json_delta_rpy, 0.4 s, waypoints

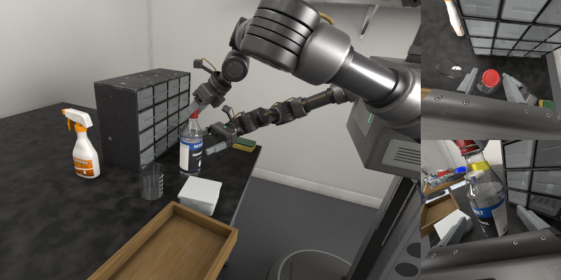R 622 136 112, 60 76 -25, 78 -62 0, 110. L 646 166 233, 61 -6 -79, -16 -99 -5, 56. Camera 355 843 483, 28 -86 -42, -93 -35 8

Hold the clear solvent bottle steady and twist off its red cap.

{"right": {"position": {"x": 30.0, "y": 37.1, "z": -15.1}, "rotation": {"roll": 0.0, "pitch": -0.1, "yaw": -0.5}, "grip": 0.64}, "left": {"position": {"x": -0.9, "y": -0.3, "z": 5.6}, "rotation": {"roll": 8.5, "pitch": 22.2, "yaw": -18.5}}}
